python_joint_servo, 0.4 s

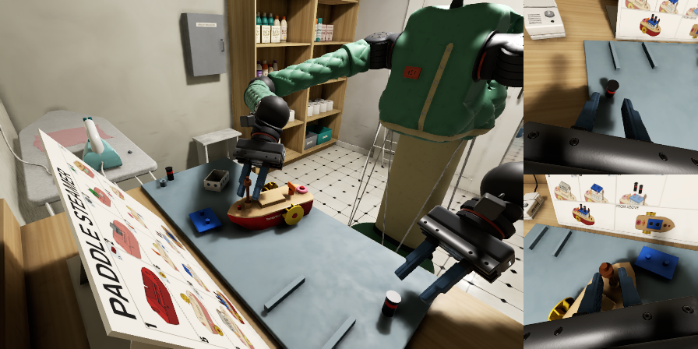R joints 72 28 -75 90 -132 53 35, 967 42 989, 63 41 -66, 55 -84 0, 25. L joints 62 64 -70 107 -132 45 39, 880 372 960, 74 -20 -64, -26 -97 0, 35. Torso joints 685. Camera 1235 442 1300, -53 -70 -48, -80 60 1
right.servo_j([1.259, 0.481, -1.316, 1.579, -2.298, 0.920, 0.602])
right.gripper.move(0.025)
left.servo_j([1.085, 1.112, -1.214, 1.866, -2.300, 0.788, 0.673])
left.gripper.move(0.035)
torso.move(0.685)

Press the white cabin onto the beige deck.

right.servo_j([1.271, 0.497, -1.307, 1.610, -2.286, 0.943, 0.606])
